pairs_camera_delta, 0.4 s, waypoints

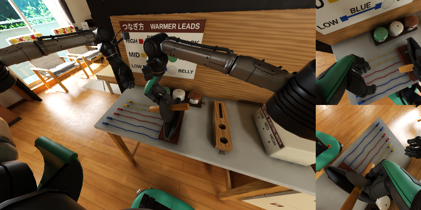R 22 -12 452, 57 64 52, -79 24 57, 8, tips 15 30 124, 21 54 127, 2 52 124, -12 48 122, -27 49 110. L -146 -98 524, 20 98 5, -29 10 -95, 44, tips 15 -17 125, 21 -77 125, 4 -76 126, -12 -77 121, -28 -79 109. Base. Camera 465, -5 -71 -71

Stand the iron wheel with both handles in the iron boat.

R: position x=+13 y=+10 z=+3 rotation rx=+4.1 ry=-7.4 rz=+5.8 grip=-8 thumb thumb_x=+2 thumb_y=+39 thumb_z=-19 index index_x=-2 index_y=-29 index_z=-15 middle middle_x=+3 middle_y=-9 middle_z=-5 ring ring_x=+1 ring_y=-6 ring_z=-3 little little_x=+0 little_y=+0 little_z=+0 | L: position x=+0 y=+0 z=-1 grip=-1 thumb thumb_x=+0 thumb_y=+0 thumb_z=+0 middle middle_x=+0 middle_y=+0 middle_z=+0 ring ring_x=+0 ring_y=+0 ring_z=+0 little little_x=+0 little_y=+0 little_z=-1 | base forward=+0 left=+0 turn_left=+0.0
